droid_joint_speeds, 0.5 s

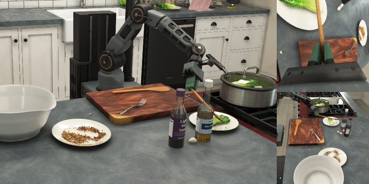R joints -29 26 96 -59 57 -133, 582 135 1031, 56 -51 -65, 5 -76 64, 11. Torso joints 470. Camera 2032 -1020 1638, -81 49 -33, 50 86 5

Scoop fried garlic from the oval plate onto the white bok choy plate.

[-0.11, 0.18, -0.07, -0.37, 0.37, -0.24, 1.00, 0.000]
